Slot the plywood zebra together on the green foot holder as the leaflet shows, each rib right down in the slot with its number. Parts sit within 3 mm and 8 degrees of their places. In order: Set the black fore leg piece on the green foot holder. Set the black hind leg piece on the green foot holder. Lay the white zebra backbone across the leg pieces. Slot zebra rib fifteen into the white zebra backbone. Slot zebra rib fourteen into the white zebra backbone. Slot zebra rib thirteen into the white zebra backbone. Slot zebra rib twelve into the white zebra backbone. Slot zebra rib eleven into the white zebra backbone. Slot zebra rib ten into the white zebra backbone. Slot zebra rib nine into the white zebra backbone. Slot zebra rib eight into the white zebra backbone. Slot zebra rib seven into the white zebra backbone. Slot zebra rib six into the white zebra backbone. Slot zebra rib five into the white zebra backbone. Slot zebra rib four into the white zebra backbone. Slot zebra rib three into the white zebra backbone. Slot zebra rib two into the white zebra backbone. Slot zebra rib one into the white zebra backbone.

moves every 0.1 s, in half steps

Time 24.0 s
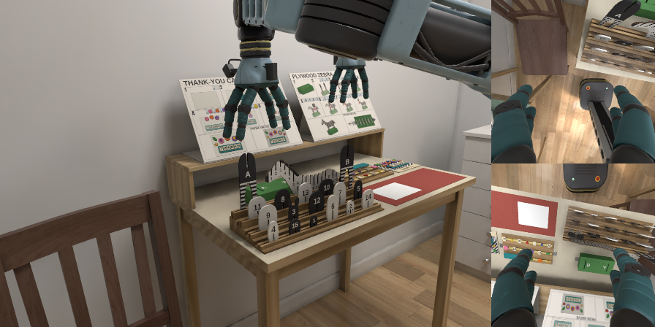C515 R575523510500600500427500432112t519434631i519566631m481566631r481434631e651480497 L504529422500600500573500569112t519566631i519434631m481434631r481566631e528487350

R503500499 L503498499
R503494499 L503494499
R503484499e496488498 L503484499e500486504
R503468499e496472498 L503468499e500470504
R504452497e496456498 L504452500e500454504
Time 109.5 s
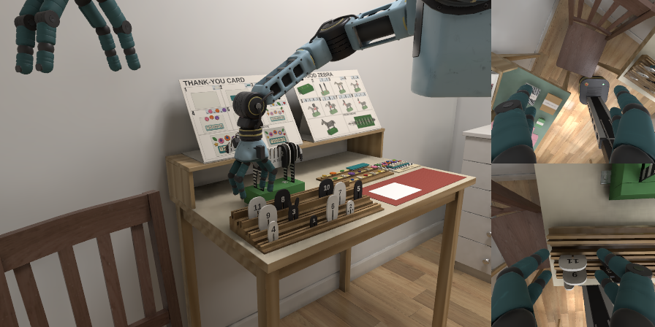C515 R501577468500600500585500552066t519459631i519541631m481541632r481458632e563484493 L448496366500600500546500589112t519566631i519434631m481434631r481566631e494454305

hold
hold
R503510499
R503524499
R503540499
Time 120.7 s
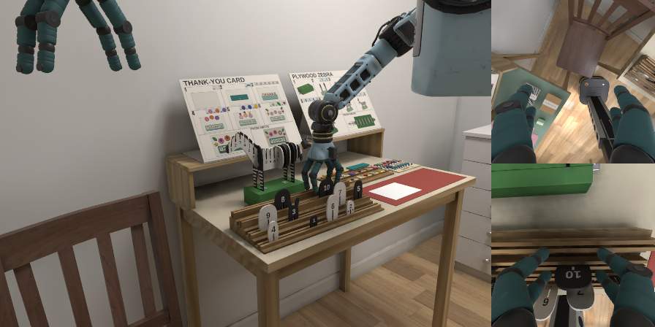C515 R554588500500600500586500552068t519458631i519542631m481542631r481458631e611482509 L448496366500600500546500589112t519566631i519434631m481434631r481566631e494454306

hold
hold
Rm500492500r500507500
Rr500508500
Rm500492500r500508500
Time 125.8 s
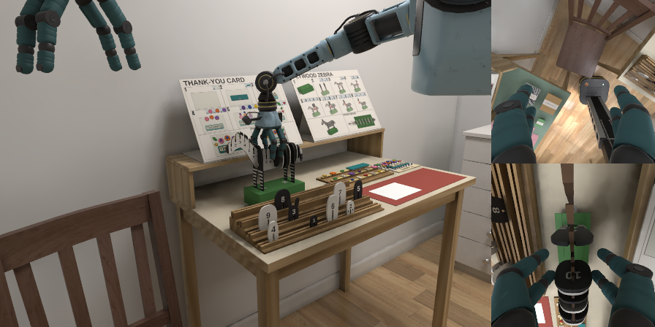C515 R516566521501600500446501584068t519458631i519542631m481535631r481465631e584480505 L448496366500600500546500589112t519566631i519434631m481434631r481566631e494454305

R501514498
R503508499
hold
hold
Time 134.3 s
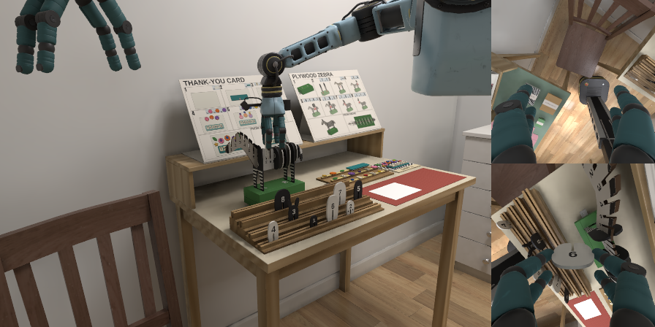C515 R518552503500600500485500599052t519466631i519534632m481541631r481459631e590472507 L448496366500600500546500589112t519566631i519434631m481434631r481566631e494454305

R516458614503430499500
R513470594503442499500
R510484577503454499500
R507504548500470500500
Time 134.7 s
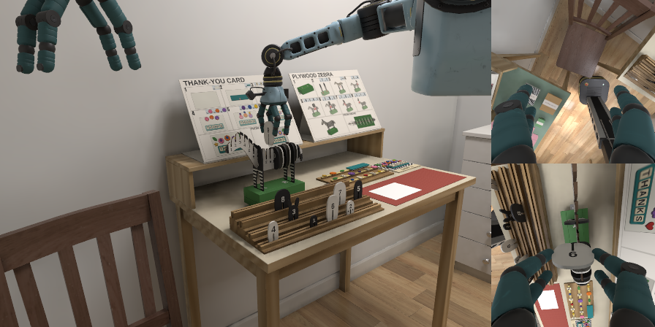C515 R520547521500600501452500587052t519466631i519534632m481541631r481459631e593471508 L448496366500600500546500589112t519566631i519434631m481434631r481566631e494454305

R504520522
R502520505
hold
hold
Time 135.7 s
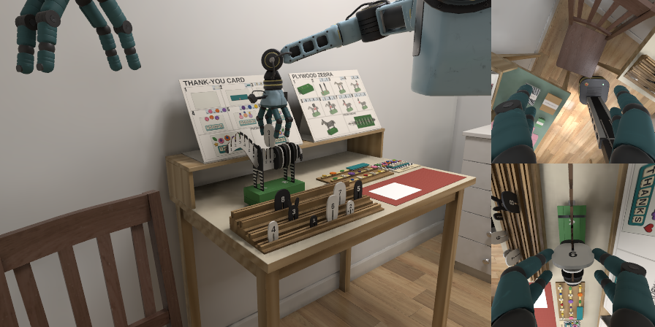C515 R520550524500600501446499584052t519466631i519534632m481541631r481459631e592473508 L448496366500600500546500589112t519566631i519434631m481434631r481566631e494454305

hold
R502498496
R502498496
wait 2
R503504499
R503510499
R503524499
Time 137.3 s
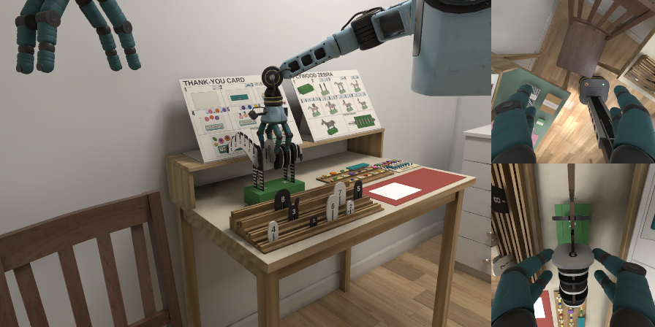C515 R520563523500600501446499584052t519466631i519534632m481541631r481459631e589478507 L448496366500600500546500589112t519566631i519434631m481434631r481566631e494454305

R503522499
R503522499
R503524499
R503520499
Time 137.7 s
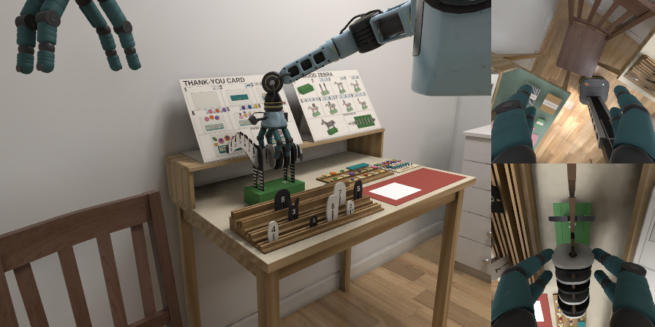C515 R520567523500600501446499584052t519466631i519534632m481541631r481459631e588479507 L448496366500600500546500589112t519566631i519434631m481434631r481566631e494454305

R503514499
R501508498
hold
hold
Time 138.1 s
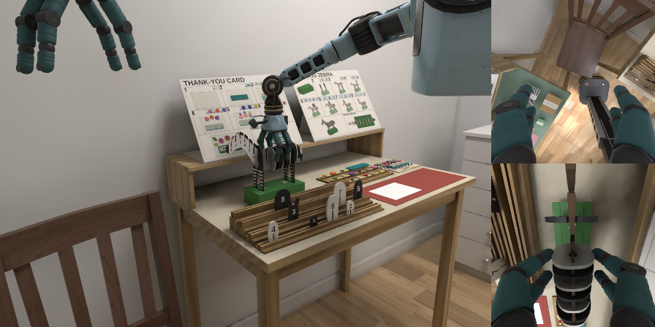C515 R520569524500600501446499584052t519466631i519534631m481541631r481459631e588480506 L448496366500600500546500589112t519566631i519434631m481434631r481566631e494454305

hold
Rt500501500i500499500
Rt500501500
Rt500499500i500501500m500501500r500499500
Rt500497500i500503500m500504500r500496500
Rt500496500i500503500m500503500r500497500
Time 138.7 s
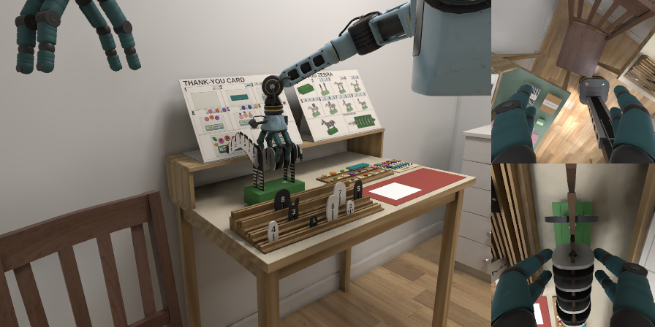C515 R520569523500600501446499584057t519463631i519537632m481543631r481458631e588480506 L448496366500600500546500589112t519566631i519434631m481434631r481566631e494454305

Rm500499500r500501500
Rt500496500i500504500r500502500
hold
R503486499t500499500i500501500m500498500r500502500
R503466499t500501500m500498500e501480503
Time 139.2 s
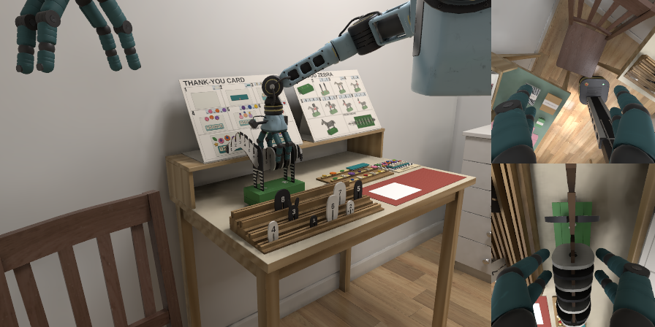C515 R520569523500600501446499584065t519459631i519540632m481541631r481459631e588480506 L448496366500600500546500589112t519566631i519434631m481434631r481566631e494454305

R502438496500506500500
R502414492500516500500
R504416471500534500500
R507438437500558500500
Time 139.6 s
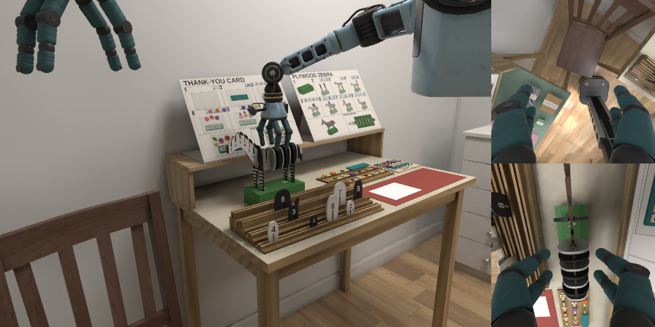C515 R520557522500600501452499588064t519460631i519540632m481540631r481460631e591475508 L448496366500600500546500589112t519566631i519434631m481434631r481566631e494454305

R509474406498576499500
R509506388498586499500
R509528384498590499500
R509542384498592499500
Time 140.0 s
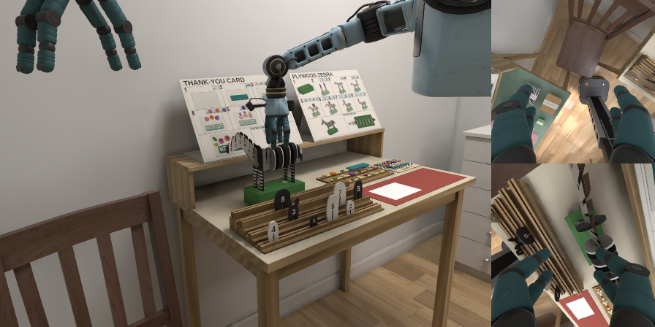C515 R521556506500600501495499600064t519460631i519540632m481540631r481460631e593473508 L448496366500600500546500589112t519566631i519434631m481434631r481566631e494454306

R510548386498592499500
R511554389497592501500e464516491
R511556394497590501500
R511558398499586502500
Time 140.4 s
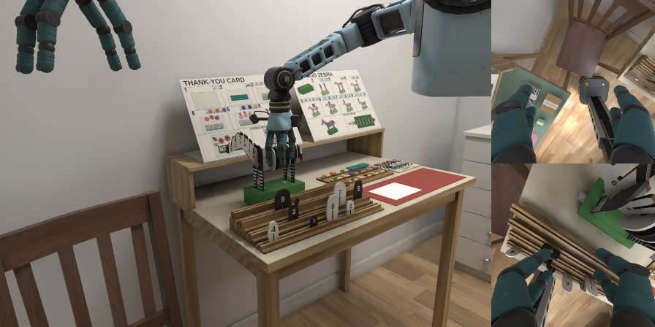C515 R522564488501600500546499589064t519460631i519540632m481540631r481460631e588475507 L448496366500600500546500589112t519566631i519434631m481434631r481566631e494454306

R510556409499578502500
R508550419499570502500
R506542436497558501500
R506534454497544501500
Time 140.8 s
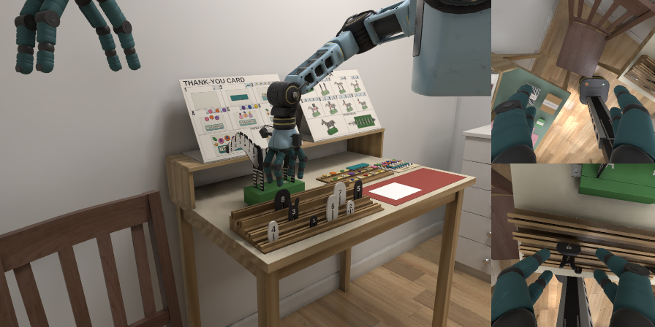C515 R523573474500600500578500563064t519460631i519540632m481540631r481460631e582480505 L448496366500600500546500589112t519566631i519434631m481434631r481566631e494454306

R504526471500530500500
R503514486500516500500
hold
hold
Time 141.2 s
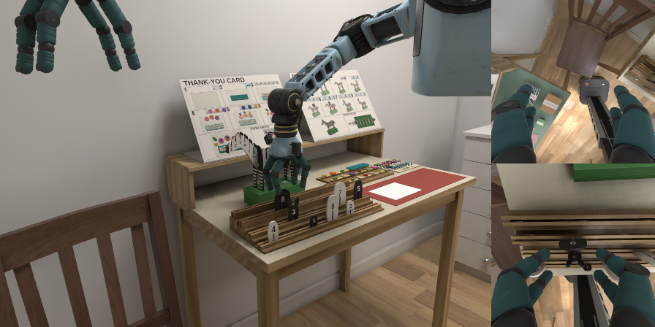C515 R524577470500600500585500552064t519460631i519540632m481540631r481460631e580482504 L448496366500600500546500589112t519566631i519434631m481434631r481566631e494454305

R503498499
hold
R503500499
R503510499
R503524499
R502546501
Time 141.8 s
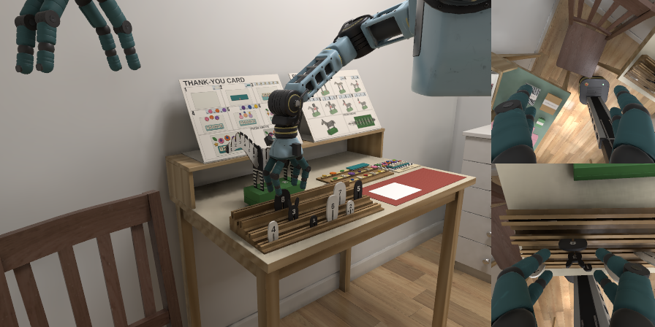C515 R524577470500600499585500552064t519460631i519540632m481540631r481460631e580483503 L448496366500600500546500589112t519566631i519434631m481434631r481566631e494454305

R502560501
R502558501
R503544499e486520488
Re492510494
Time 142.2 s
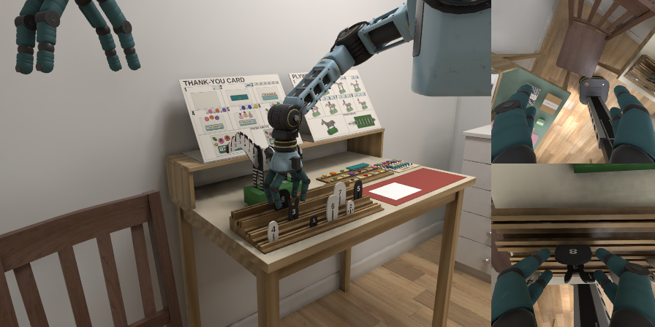C515 R524586470501600499585500552064t519460631i519540632m481540631r481460631e578488501 L448496366500600500546500589112t519566631i519434631m481434631r481566631e494454305

R504510500
hold
hold
hold
Rt500507500i500493500
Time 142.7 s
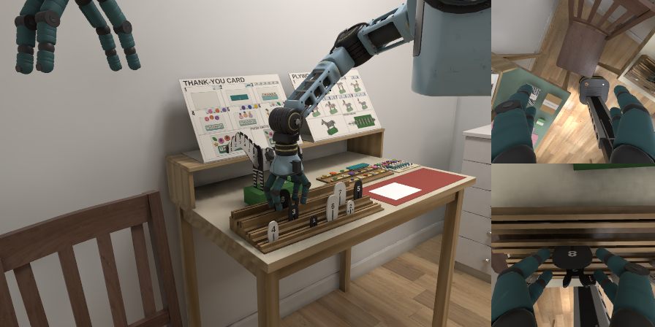C515 R524589470500600499585500552064t519460631i519540632m481540631r481460631e577488501 L448496366500600500546500589112t519566631i519434631m481434631r481566631e494454305

Ri500492500
hold
hold
Rt500502500i500495499
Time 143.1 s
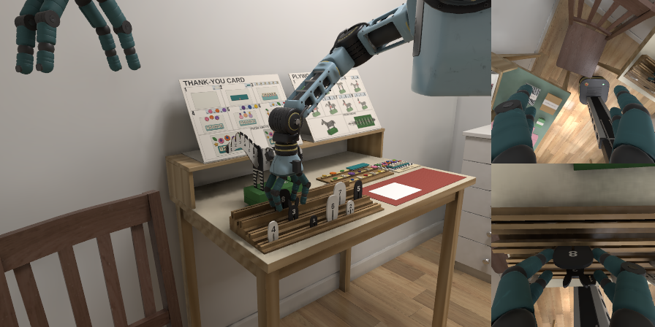C515 R524588470500600499585500552052t519466631i519534632m481540631r481460631e577488501 L448496366500600500546500589112t519566631i519434631m481434631r481566631e494454305

Rt500503500
Rt500504499i500494499
Rt500505499i500493499
Rt500506499i500492499
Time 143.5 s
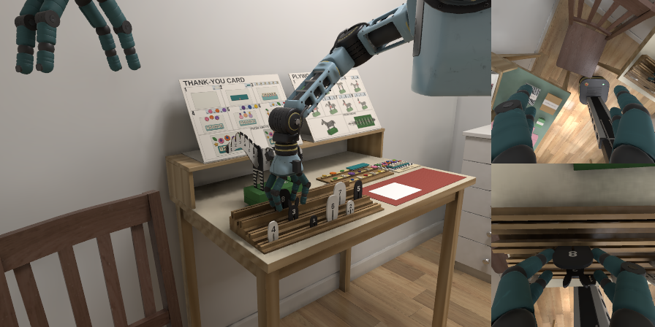C515 R524588470500600499585500552050t519467631i519533631m481540631r481460631e577488501 L448496366500600500546500589112t519566631i519434631m481434631r481566631e494454305

hold
hold
R501480498
R502460501
R501432503499492502500
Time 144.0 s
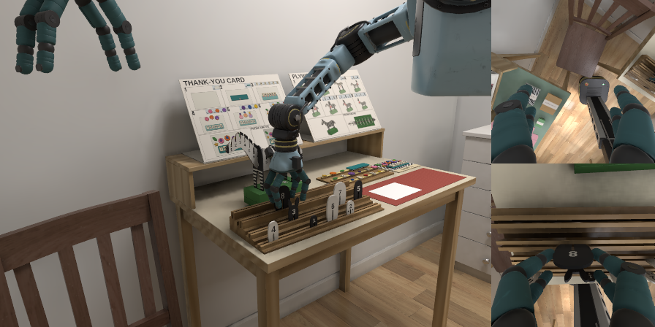C515 R524585470500600499585500552050t519467631i519533631m481540631r481460631e578487502 L448496366500600500546500589112t519566631i519434631m481434631r481566631e494454305

R503412508500480500500
R498398526500456500500e529446519
R496394547500434500500e529442517
R491400572500416500500
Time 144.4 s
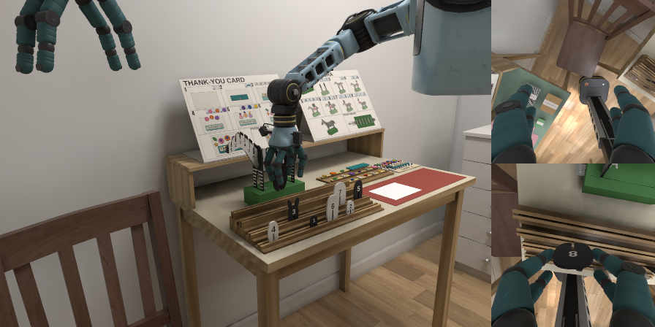C515 R523569475500600499569501572050t519467631i519533631m481540631r481460631e583479505 L448496366500600500546500589112t519566631i519434631m481434631r481566631e494454305

R491410589501410498500
R489420602501408498500
R488428608501408498500
R488436613500406500500
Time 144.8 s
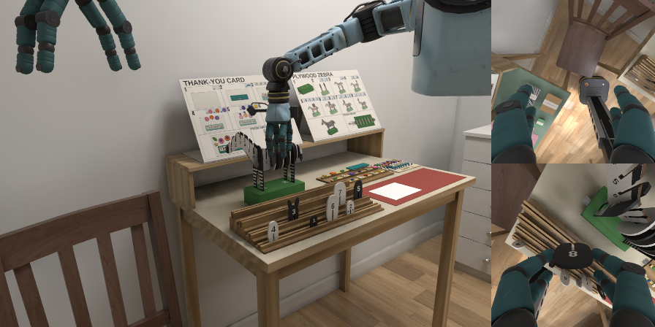C515 R521556491501600500524500597050t519467631i519533631m481540631r481460631e590473507 L448496366500600500546500589112t519566631i519434631m481434631r481566631e494454305

R485442614500406500500
R488452613502410501500
R487460610502416501500
R490472600502426501500
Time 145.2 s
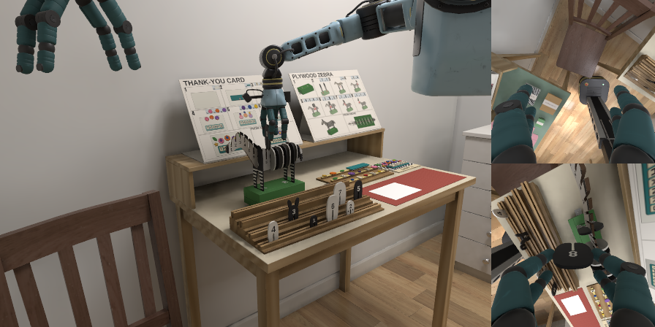C515 R519548510500600500474501597050t519467631i519533631m481540631r481460631e592471508 L448496366500600500546500589112t519566631i519434631m481434631r481566631e494454305

R491486585502436501500
R493502562503448499500
R495514540503462499500
R498514521502476501500
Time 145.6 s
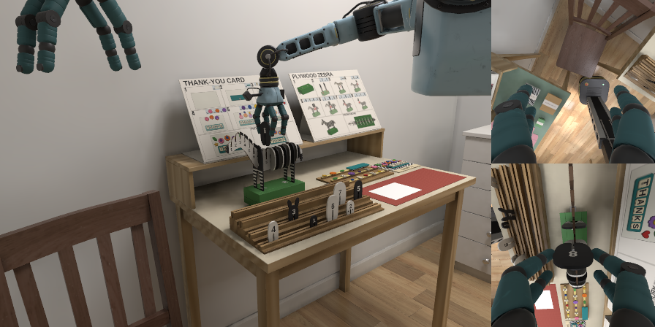C515 R517548521501600500448500585050t519467631i519533631m481540631r481460631e590472507 L448496366500600500546500589112t519566631i519434631m481434631r481566631e494454305

hold
hold
hold
hold
R504504497
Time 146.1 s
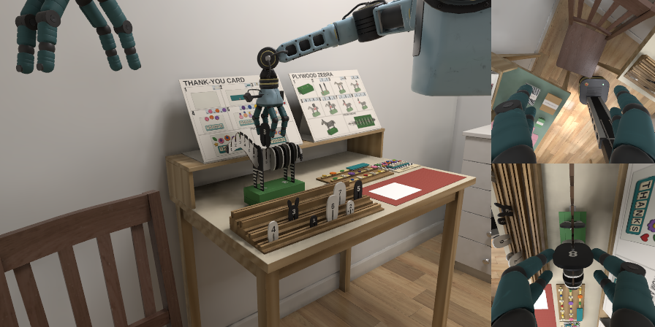C515 R517549521500600500445500584050t519467631i519533631m481540631r481460631e590473507 L448496366500600500546500589112t519566631i519434631m481434631r481566631e494454305

R504510497
R504520497
R503528499e487506498
R503532499e488504496
